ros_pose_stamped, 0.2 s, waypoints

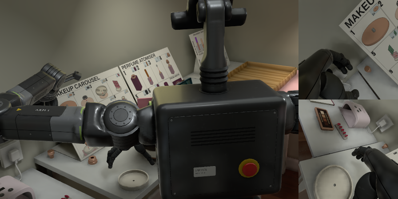R 308 226 850, 0 0 -100, 3 100 0, 96, tips 15 -27 114, 21 120 115, 4 121 116, -12 121 112, -28 118 91. L 449 516 987, 1 1 -100, -79 -62 -1, 44, tips 15 -17 124, 24 -76 125, 6 -76 126, -10 -40 66, -22 -39 59. Base. Camera -756 178 1524, 93 -2 -37, -5 -100 -6
right_pose: {position: {x: 0.3076, y: 0.2264, z: 0.8501}, orientation: {x: -0.016, y: -1.000, z: 0.002, w: 0.000}}
right_gripper: {position: 0.0960}
right_thumb: {thumb_x: 0.0149, thumb_y: -0.0272, thumb_z: 0.1140}
right_index: {index_x: 0.0212, index_y: 0.1204, index_z: 0.1148}
right_middle: {middle_x: 0.0041, middle_y: 0.1213, middle_z: 0.1159}
right_ring: {ring_x: -0.0122, ring_y: 0.1214, ring_z: 0.1124}
right_little: {little_x: -0.0285, little_y: 0.1181, little_z: 0.0912}
left_pose: {position: {x: 0.4485, y: 0.5158, z: 0.9874}, orientation: {x: -0.899, y: 0.437, z: -0.001, w: 0.005}}
left_gripper: {position: 0.0437}
left_thumb: {thumb_x: 0.0151, thumb_y: -0.0173, thumb_z: 0.1240}
left_index: {index_x: 0.0242, index_y: -0.0761, index_z: 0.1253}
left_middle: {middle_x: 0.0061, middle_y: -0.0759, middle_z: 0.1255}
left_ring: {ring_x: -0.0099, ring_y: -0.0403, ring_z: 0.0660}
left_little: {little_x: -0.0216, little_y: -0.0393, little_z: 0.0595}
base: {forward: 0.0000, left: 0.0000, turn_left: 0.000}

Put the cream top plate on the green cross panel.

right_pose: {position: {x: 0.3081, y: 0.2264, z: 0.8444}, orientation: {x: -0.017, y: -1.000, z: -0.001, w: 0.000}}
right_thumb: {thumb_x: 0.0149, thumb_y: -0.0278, thumb_z: 0.1140}
right_index: {index_x: 0.0211, index_y: 0.1205, index_z: 0.1147}
right_middle: {middle_x: 0.0041, middle_y: 0.1214, middle_z: 0.1158}
right_ring: {ring_x: -0.0123, ring_y: 0.1221, ring_z: 0.1118}
right_little: {little_x: -0.0286, little_y: 0.1183, little_z: 0.0914}
left_pose: {position: {x: 0.4640, y: 0.5333, z: 0.9369}, orientation: {x: -0.899, y: 0.438, z: -0.002, w: 0.005}}
left_thumb: {thumb_x: 0.0154, thumb_y: -0.0174, thumb_z: 0.1245}
left_little: {little_x: -0.0214, little_y: -0.0393, little_z: 0.0595}
base: {forward: 0.0001, left: -0.0001, turn_left: 0.000}
